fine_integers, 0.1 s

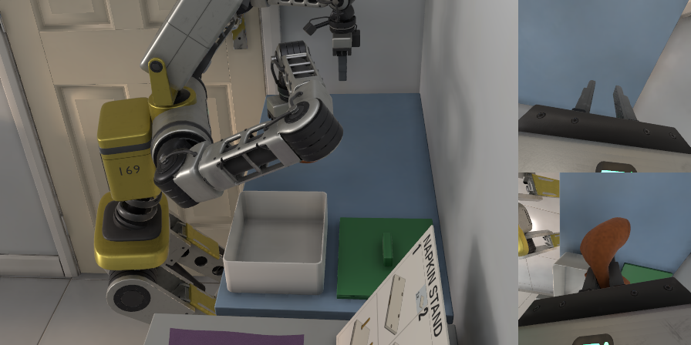R 295 -61 157, 0 0 -100, 98 21 0, 14. L 476 285 143, 0 0 -100, 24 97 0, 34. Base. Camera 117 -1289 936, 6 82 -56, 99 -13 -8
29485,-6061,15691,-19706,-24464,-12,1351,47592,28513,14263,3861,31157,3,3402,0,0,0

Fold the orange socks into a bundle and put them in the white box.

29494,-6075,15704,-19679,-24483,0,701,47583,28521,14263,3861,31153,-3,3402,0,1,-181
